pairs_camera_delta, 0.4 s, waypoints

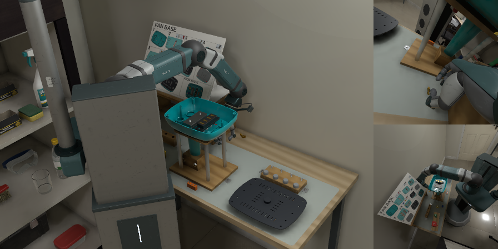R 171 79 1962, 20 88 44, -85 38 -36, 15, tips 17 26 106, 17 68 108, 6 44 75. Base. Camera 1194, -7 -84 -54

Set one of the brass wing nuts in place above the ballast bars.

position x=-4 y=+35 z=+31 rotation rx=-0.2 ry=-4.1 rz=+0.1 grip=-1 thumb thumb_x=+0 thumb_y=+0 thumb_z=+0 index index_x=+0 index_y=+0 index_z=+0 middle middle_x=+0 middle_y=+0 middle_z=+0 | base forward=+0 left=+0 turn_left=+0.0
